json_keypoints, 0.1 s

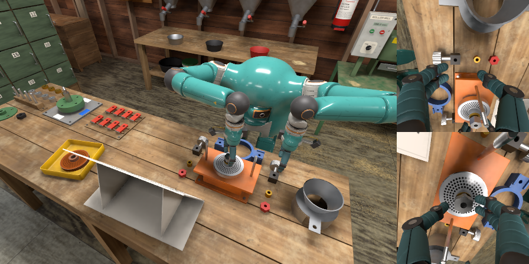R 496 0 145, 0 -1 -100, -90 -43 1, 48, tips 0 -35 145, 12 30 146, -12 31 146. L 446 184 152, 0 0 -100, 100 0 0, 54, tips 0 36 145, 12 -35 147, -12 -35 147. Base. Camera 1025 134 726, -68 -34 -66, -44 90 -1
{"right": {"points": [496.5, 1.3, 264.6, 526.9, 14.4, 144.3, 465.3, -14.5, 144.9], "thumb": [0.0, -34.8, 145.0], "index": [11.5, 30.0, 146.5], "middle": [-11.5, 30.7, 146.5]}, "left": {"points": [445.8, 183.5, 271.9, 482.4, 183.6, 151.9, 408.7, 183.8, 152.0], "thumb": [0.0, 36.0, 145.2], "index": [11.5, -34.9, 146.7], "middle": [-11.5, -34.7, 146.8]}, "base": [0.0, 0.0, 0.000]}

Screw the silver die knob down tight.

{"right": {"points": [495.5, 1.3, 258.4, 525.8, 14.2, 138.2, 464.9, -14.3, 138.6], "thumb": [0.0, -32.9, 144.9], "index": [11.5, 31.9, 146.4], "middle": [-11.5, 31.7, 146.4]}, "left": {"points": [445.6, 183.5, 272.1, 482.4, 183.6, 152.0, 408.5, 183.8, 152.1], "thumb": [0.0, 36.2, 145.2], "index": [11.5, -35.2, 146.7], "middle": [-11.5, -34.6, 146.8]}, "base": [0.0, 0.1, 0.000]}
